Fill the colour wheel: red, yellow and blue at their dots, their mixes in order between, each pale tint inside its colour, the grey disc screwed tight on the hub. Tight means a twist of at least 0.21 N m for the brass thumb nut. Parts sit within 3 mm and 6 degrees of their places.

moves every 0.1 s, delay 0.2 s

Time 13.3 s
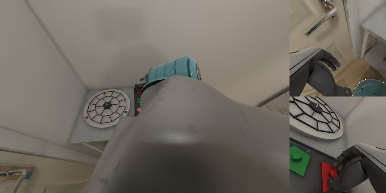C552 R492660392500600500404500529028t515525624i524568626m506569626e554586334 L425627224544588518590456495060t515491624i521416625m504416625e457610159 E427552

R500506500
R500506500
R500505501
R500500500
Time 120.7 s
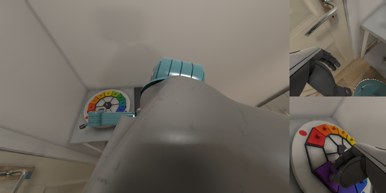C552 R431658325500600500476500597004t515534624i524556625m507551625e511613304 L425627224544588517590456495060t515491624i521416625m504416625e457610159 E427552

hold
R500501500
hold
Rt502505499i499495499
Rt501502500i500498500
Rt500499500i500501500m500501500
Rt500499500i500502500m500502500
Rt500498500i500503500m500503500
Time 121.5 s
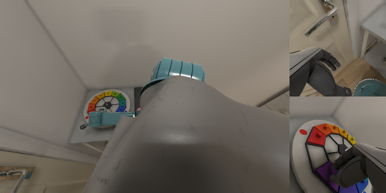C552 R431659325499600500475500597005t515534624i524556626m507551625e511613304 L425627224544588518590456495060t515491624i521416625m504416625e457610159 E427552

Rt500497500i500503500m500503500
Rt500497500i500503500m500503500
Rt500496500i500503500m500503500
Ri500503500m500502500
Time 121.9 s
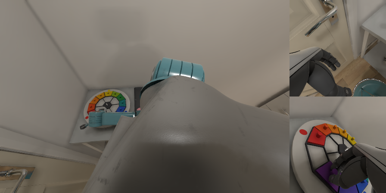C552 R431659325499600500475500597009t515532624i524559625m507554625e511613304 L425627224544588518590456495060t515491624i521416625m504416625e457610159 E427552

Ri500503500m500501500
R500499500t500495500i500505500m500503500
R501488500t500489500i499510500m500513500
R505477501t500491500i500507500m500512500
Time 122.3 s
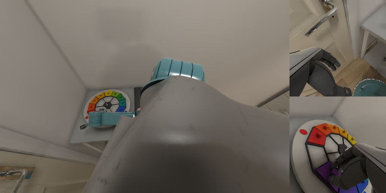C552 R431659325500600500475500597014t515530624i524561625m507556625e511613304 L425627224544588518590456495060t515491624i521416625m504416625e457610159 E427552

R521473504500503500500t500497500i500504500
R539477507500507499500t501503500
R553485510500514500500i500499500e538498501
R562493511500521500500e542497496
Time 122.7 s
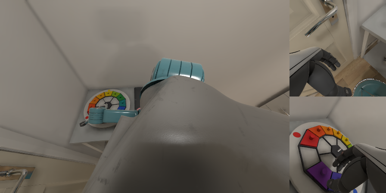C552 R437650326499600500478500598032t515522624i524569625m507568625e514613305 L425627224544588518590456495060t515491624i521416625m504416625e457610159 E427552

R565499512500525499500
R566501512500527499500
R566501512500527499500e539494475
R566500512500528499500e537491474
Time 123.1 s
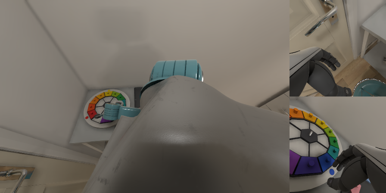C552 R462647330499600500508500600028t515525624i524568625m507568625e531612303 L425627224544588518590456495060t515491624i521416625m504416625e457610159 E427552

R566500511500528499500e535489476
R566501511501528499500e533487477
R566501512501527499500e530486476
R566501512500527499500e526486476
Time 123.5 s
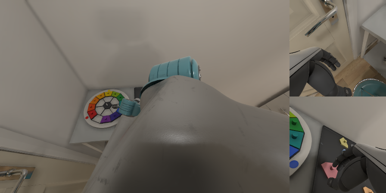C552 R493647335499600499550501587028t515525624i524568625m507568625e550607291 L425627224544588518590456495060t515491624i521416625m504416625e457610159 E427552

R566500512500528499500e522486478
R566500512501528499500e518487480
R566500512501527499500e514488482
R566501511500527499500e510491485
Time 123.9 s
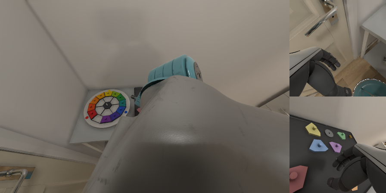C552 R518647340499600499577501564028t515525624i524568625m507568625e558602283 L425627224544588518590456495060t515491624i521416625m504416625e457610159 E427552

R566500511500527499500e507493490
R566500511500527499500e506495495
R565500512500527499500e505496501
R565500512500527499500e504498507
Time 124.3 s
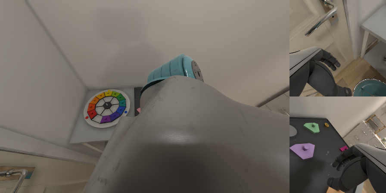C552 R546647344500600500596501529028t515525624i524568625m507568625e563598277 L425627224544588518590456495060t515491624i521416625m504416625e457610159 E427552

R565500512500526499500e505498512
R564501511500525500500e506498517
R560503511501521499500e507496518
R554507510501515499500
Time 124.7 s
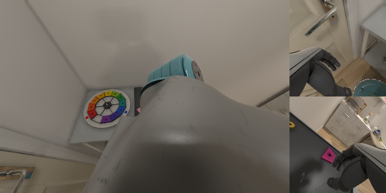C552 R573647349499600499600501491028t515525624i524568625m507568625e565597280 L425627224544588518590456495060t515491624i521416625m504416625e457610159 E427552

R539514507500508499500
R522520504500503499500
R509515502
hold
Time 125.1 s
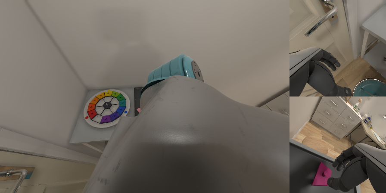C552 R594653352499600500596501471028t515525624i524568625m507568625e567595287 L425627224544588518590456495060t515491624i521416625m504416625e457610159 E427552

hold
hold
R500509500
R500518500t500501500i500498500m500498500
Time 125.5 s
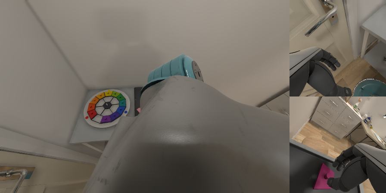C552 R595654353500600500596500472028t515525624i524568625m507568625e567596287 L425627224544588518590456495060t515491624i521416625m504416625e457610159 E427552

R499520501t500503500i500496500m500495500
R499517501i500496500
R500510500t500503500i500496500m500495500
Rt500503500i500496500m500495500
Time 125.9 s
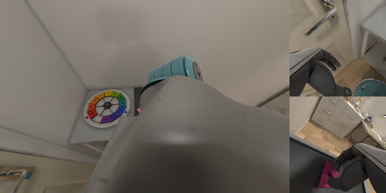C552 R594661353500600500596500472024t516526624i524566625m507565625e565597288 L425627224544588518590456495060t515491624i521416625m504416625e457610159 E427552

Rt500503500i500496500m500495500
Rt499503500i500496500m500495500
Rt499503500i500496500m500495500
Rt500503500i500495500m500495500
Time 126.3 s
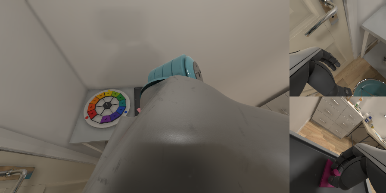C552 R595663353500600500596500472015t516530624i524561625m507559625e564598289 L425627224544588518590456495060t515491624i521416625m504416625e457610159 E427552

Rt500503500i500495500m500495500
Rt500504500i500495500m500495500
Rt500501500i500499500m500499500
Rt501505499i499498499m499499499
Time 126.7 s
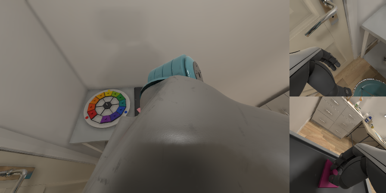C552 R595663353500600500596500472008t515532624i524556626m507554626e564598288 L425627224544588518590456495060t515491624i521416625m504416625e457610159 E427552

Rt501510497i499497498m499497497
R500498500t501510497i499496498
R500490500t501511497i499494498m500495498
R499480500t501509497
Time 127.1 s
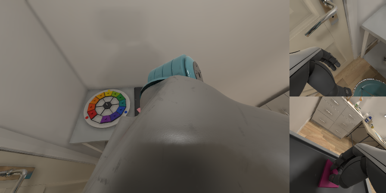C552 R595662353500600500596500472005t515534624i524556625m506552624e564598288 L425627224544588518590456495060t515491624i521416625m504416625e457610159 E427552

R493469499500499500500i498493498e509492494
R483462497500496500500m500497499
R464468494500489500500
R447479492499482500500
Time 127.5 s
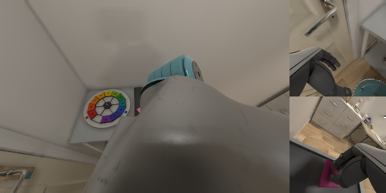C552 R592652352500600500596500473004t516535624i524556626m506551624e566596287 L425627224544588517590456495060t515491624i521416625m504416625e457610159 E427552

R437490490499475500500e498500481
R434497490500470501500e500497482
R433500490500468501500e500498486
R433501489499468501500e499499492
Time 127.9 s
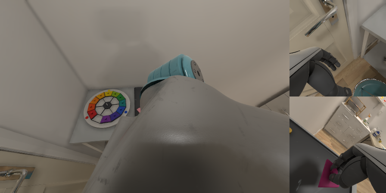C552 R571644349501600500600499502004t516535624i524556626m507551625e567595280 L425627224544588517590456495060t515491624i521416625m504416625e457610159 E427552

R433501490499467501500e499500499
R433500490500467501500e499501505
R432500490500467501500e499504512
R432501490500468501500t499509497m500499499e499504523
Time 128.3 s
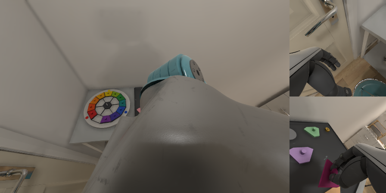C552 R543645345501600500588499547004t516535624i524556626m507551625e567595276 L425627224544588517590456495060t515491624i521416625m504416625e457610159 E427552

R433501490500468501500e495507529
R434500490499467501500e489510530
R433500489499467500500e483513530
R433500489500468501500e478513532
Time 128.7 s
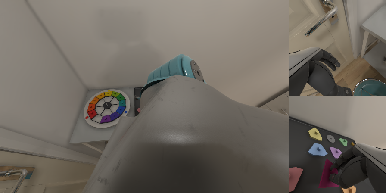C552 R514644341500600500558499582004t515535623i524556626m507552624e566597284 L425627224544588517590456495060t515491624i521416625m504416625e457610159 E427552

R433501490500468501500
R433501490499467501500
R433500490499467501500
R433500490500467501500e464509531
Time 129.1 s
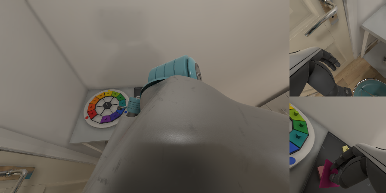C552 R486645336500600501514499599004t515535623i524556626m507552624e557603297 L425627224544588517590456495060t515491624i521416625m504416625e457610159 E427552

R433500490500468500500e462507531
R433500491499468500500e459505529
R433500491499467501500t501508498i498492497e458503526
R433500490499467501500e457500524
